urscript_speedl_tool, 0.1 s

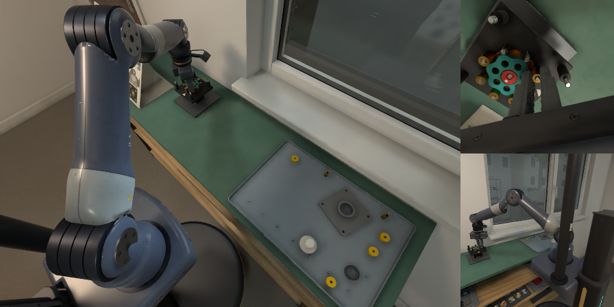R -198 588 664, 1 100 0, 25 0 -97, 11. Base. Camera 691, -6 86 51, 100 7 0

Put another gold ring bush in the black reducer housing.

speedl(in_tool([0.003, -0.001, 0.005, 0.00, 0.00, 0.00]), a=5)
rq_move(207)
set_base([0.000, 0.000, 0.00])
